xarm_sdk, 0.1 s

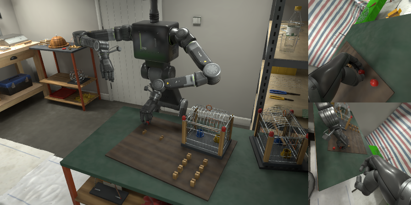R 399 -69 224, 0 0 -100, 61 79 0, 4, tips 17 33 106, 18 61 108, 6 43 74, -10 40 66, -22 39 59. L 421 194 23, 6 11 -99, -96 27 -3, 9, tips 15 -34 124, 24 -58 125, 6 -58 125, -10 -41 63, -21 -39 57. Base. Camera 1352 854 757, -74 -48 -47, -53 85 -4
right.set_servo_cartesian([398.6, -69.0, 223.7, 179.7, -0.1, 142.1])
right.set_gripper_position(37)
right.move_thumb(17.5, 33.2, 105.9)
right.move_index(18.3, 61.5, 107.9)
right.move_middle(6.0, 43.3, 74.0)
right.move_ring(-9.9, 40.5, 66.2)
right.move_little(-21.8, 39.0, 59.5)
left.set_servo_cartesian([420.9, 193.9, 23.4, -178.2, 7.0, -105.6])
left.set_gripper_position(83)
left.move_thumb(14.8, -34.0, 123.9)
left.move_index(23.6, -58.5, 125.2)
left.move_middle(6.4, -58.2, 124.8)
left.move_ring(-9.8, -40.7, 63.0)
left.move_little(-21.1, -39.2, 57.0)
base.move(0.0, 0.0, 0.0)

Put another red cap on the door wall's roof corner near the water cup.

right.set_servo_cartesian([398.5, -69.2, 223.8, 179.7, 0.0, 142.1])
right.set_gripper_position(35)
right.move_thumb(17.5, 33.3, 105.9)
right.move_index(18.5, 60.5, 107.8)
right.move_middle(6.0, 43.4, 73.7)
right.move_little(-21.6, 39.0, 59.6)
left.set_servo_cartesian([421.8, 193.7, 30.4, -178.1, 7.1, -105.6])
left.set_gripper_position(2)
left.move_thumb(15.8, -43.0, 121.9)
left.move_index(22.6, -53.6, 124.1)
left.move_middle(6.3, -54.3, 123.6)
left.move_ring(-9.8, -40.7, 60.9)
left.move_little(-20.1, -39.7, 55.1)
base.move(0.1, 0.3, 0.0)
